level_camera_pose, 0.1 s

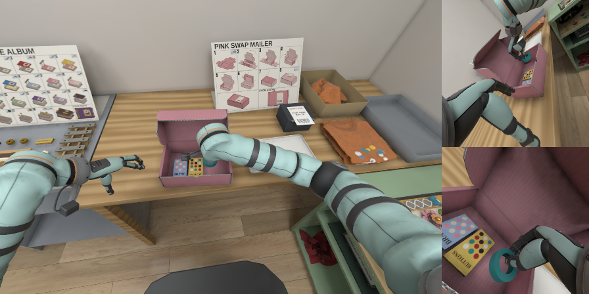R -24 491 359, 1 100 -1, -7 1 100, 2, tips 13 31 105, 17 47 105, 3 44 106. L -258 456 247, 9 99 10, -65 14 -75, 81, tips 12 13 102, 17 -90 104, 4 -92 104. Base. Head -8 43. Camera 1348, 2 78 63, 100 -2 0
R494623340501600499493501600002t500500500i500500500m500500500 L435614312509599510435514425081t500500500i500500500m500500500 B500500500 E500500

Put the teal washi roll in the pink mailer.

R494634341500600499493501600000t500512496i500493497m501494497 L436614312509599510435514425080i500499499
